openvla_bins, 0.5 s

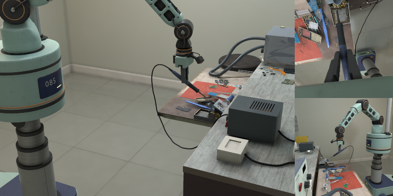R 158 -60 1703, 5 92 39, -47 36 -80, 16. Camera 1490, -2 -92 -40

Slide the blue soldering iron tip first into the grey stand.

150 147 123 128 130 129 0
